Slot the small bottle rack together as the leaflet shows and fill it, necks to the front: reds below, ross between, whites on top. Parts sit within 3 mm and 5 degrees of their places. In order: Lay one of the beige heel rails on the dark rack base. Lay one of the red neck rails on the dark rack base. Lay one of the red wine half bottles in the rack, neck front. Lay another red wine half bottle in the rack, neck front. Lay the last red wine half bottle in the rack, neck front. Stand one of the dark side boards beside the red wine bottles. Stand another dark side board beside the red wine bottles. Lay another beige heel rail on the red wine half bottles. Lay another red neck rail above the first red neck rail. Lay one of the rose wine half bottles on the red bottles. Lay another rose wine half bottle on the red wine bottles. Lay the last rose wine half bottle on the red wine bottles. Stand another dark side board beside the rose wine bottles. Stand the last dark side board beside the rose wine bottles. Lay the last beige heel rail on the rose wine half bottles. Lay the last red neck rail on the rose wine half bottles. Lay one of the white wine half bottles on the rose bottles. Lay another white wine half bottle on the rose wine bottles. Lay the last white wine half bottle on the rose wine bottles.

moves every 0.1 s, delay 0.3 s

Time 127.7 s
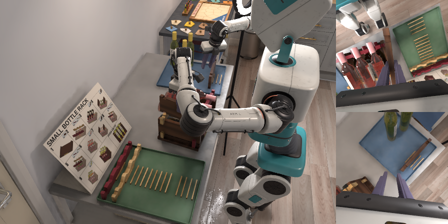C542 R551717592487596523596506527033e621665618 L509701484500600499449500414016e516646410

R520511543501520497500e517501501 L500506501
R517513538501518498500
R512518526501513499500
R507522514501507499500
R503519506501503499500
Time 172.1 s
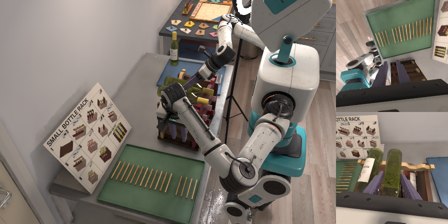C542 R514700521436575515539514591067e571651584 L506696435510597524408500540030e544662367

hold
R499495501
R497488503
R495479506
R493472509
R491465518504498499500
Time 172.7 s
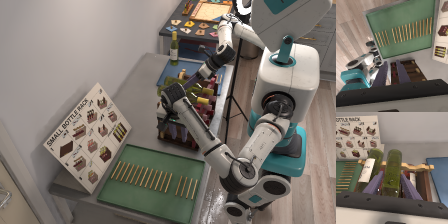C542 R514699521436576516539514591062e571651584 L506696435510597524408500540030e544662367

R491463529509495497510
R494476540515491495500
R497493548520488493500
R500502552523487492500e520494519
R501505552523487491500e520495518
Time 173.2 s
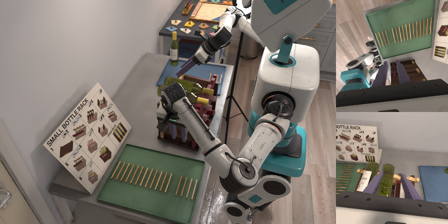C542 R510682532438576519534504594062e575643588 L506696435510597524408500540030e544662367

R501506551522487489500
R501507551522487488500
R500507552522487488500
R500505552521487487500
R501504551521488486500
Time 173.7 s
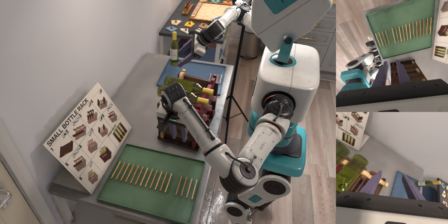C542 R510684560445575536507461592072e586641598 L506696435510597524408500540030e544662366

R500504551520488485500
R499504551519488484500
R500504552519488483500e511497505
R499502552519488482500
R498501551518488482500
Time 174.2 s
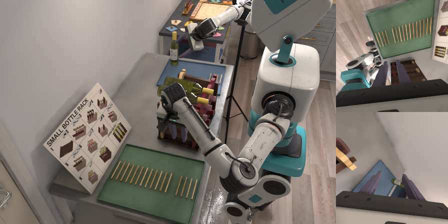C542 R510687589454571553472432567072e595642604 L506696435510597524408500540030e544662366

R498501552518489481500
R498501552517489480500
R498500552516490480500
R497499552516490480500
R496499552515490478500
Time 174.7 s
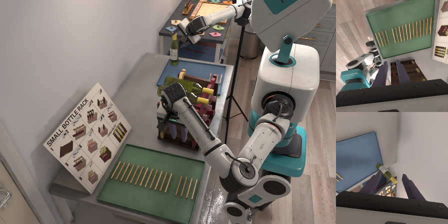C542 R510688618465565568435431533072e599641607 L506696435510597524408500540030e544662367

R496499552514491477500
R496498551514491477500
R496498551513492477500e487501492
R496500550512493478500e483502490
R496503545511493479500e482508491
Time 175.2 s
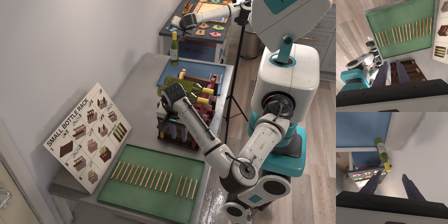C542 R508688647478557579408460503072e597642606 L506696435510597524408500540030e544662367

R497512532508495484500
R498520519504497491500
R498520508502498496500
R499514502
R499507500
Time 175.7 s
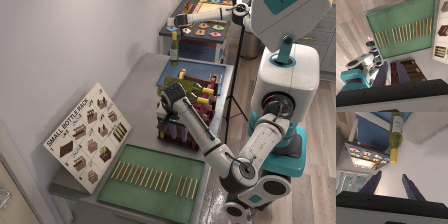C542 R507691670488548587401498488072e589645602 L506696435510597524408500540030e544662367

R499502500500500500500
R500501499
hold
R500500500
R500501501
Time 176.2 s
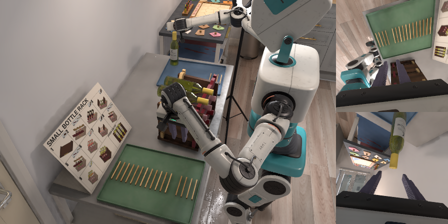C542 R507696672488547588401500487072e587649601 L506696435510597524408500540030e544662367

R500507500
R500516500500499500500
R500529500
R500540500
R499546500
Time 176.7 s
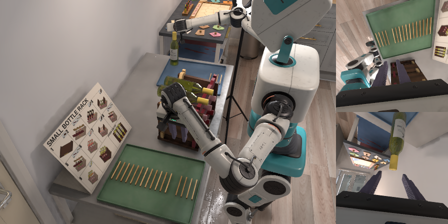C542 R507698672488547587401500486072e587649601 L506696435510597524408500540030e544662367

R500548500
R500546499
R500542500
R500535500
R500527500
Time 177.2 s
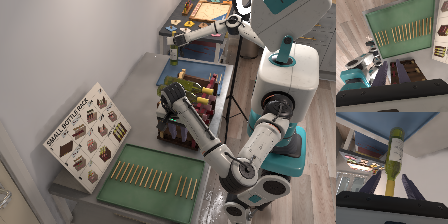C542 R507721672488547587401500486072e584660601 L506696435510597524408500540030e544662367

R500518499
R500512499
hold
hold
R500500500500500500460
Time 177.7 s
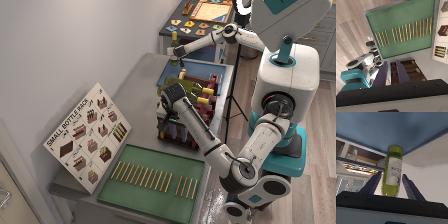C542 R507737672487547587401500486072e580671598 L506696435510597524408500540030e544662367

R500500501500500500460
R500500500500500500460
hold
hold
R500500501500500500460
R500499501500500500490
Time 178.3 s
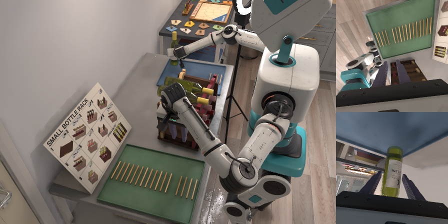C542 R507738672487547587401500486066e580672597 L506696435510597524408500540030e544662367

R500496500500500500490
R500492500500500500490
R500486500
R500483500
R500487500
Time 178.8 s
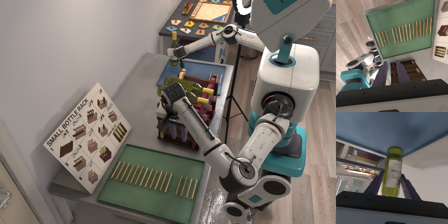C542 R507738672487548587401500486058e580671598 L506696435510597524408500540030e544662367

hold
R500498499
hold
hold
hold
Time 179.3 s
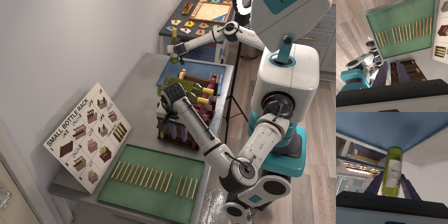C542 R507733672488548587401500486058e582668599 L506696435510597524408500540030e544662367

hold
hold
R500497499501500500500
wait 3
R500489498
R501481495499501502500
R508477482495504510500
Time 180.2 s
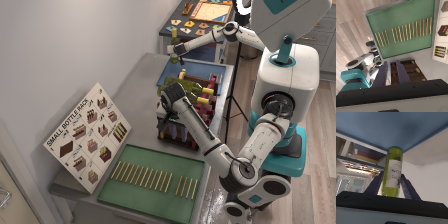C542 R507733672488547587401500486058e581668599 L506696435510597524408500540030e544662367

R514478467491506517500
R517477459489508521500
R518478456488510522500
R518478455487511521500
R518478455486512521500
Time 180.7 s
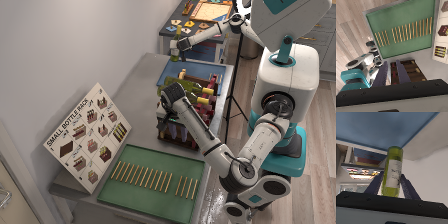C542 R510723662484553583402481493058e589659605 L506696435510597524408500540030e544662367

R517478455486512521500
R516478454486512520500
R514479452485513519500e514491504
R512480451485514518500e509491502
R510481450484514518500e504494500
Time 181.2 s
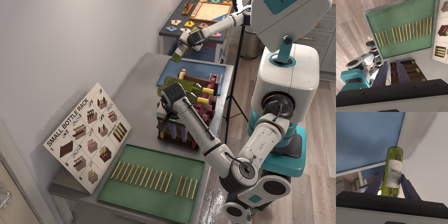C542 R520712637476565572419445522058e604652612 L506696435510597524408500540030e544662367

R508481449484514517500e501494499
R506482448484515516500e495494497
R504482447483515516500e492493495
R502483446483515515500e489492494
R500483445482516514500e485492492
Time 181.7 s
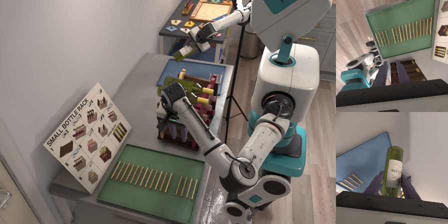C542 R526702610469575559451434557058e609648613 L506696435510597524408500540030e544662367

R499485445482516513500e481492489
R497486444482516513500e479492487
R496486444482516512500e478491485
R496486444482516510500e477491483
R495485444482517509500e476492482
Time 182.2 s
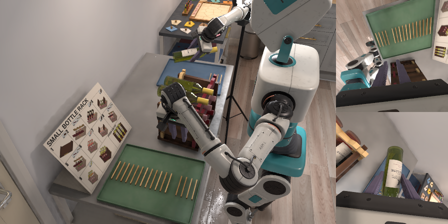C542 R526694581463582543489450586058e602644609 L506696435510597524408500540030e544662367

R495486445482517509500e477492481
R496489447482516509500e480493481
R497494451483514507500e482497483
R498507465488510504500e486503489
R498518481493506503500e491508495
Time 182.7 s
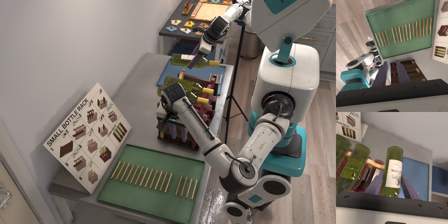C542 R524687552459587527526483595058e589639599 L506696435510597524408500540030e544662367

R499518492e496509501
R501511497e498506501
R501505499500500500500e500502501
Re501499501
hold
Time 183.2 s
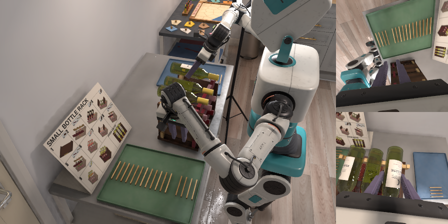C542 R522693539456588519540500592058e582641594 L506696435510597524408500540030e544662367

hold
R500500500
R500502500
R500505500
R500507500
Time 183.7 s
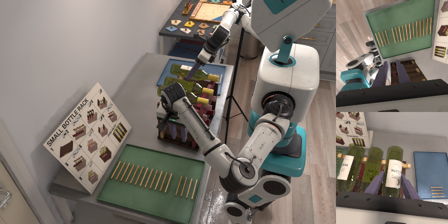C542 R522694538457588519540500592058e582642594 L506696435510597524408500540030e544662367

R501507500
R501506499
R501505499
R500506500500500500510
R500504500500500500505
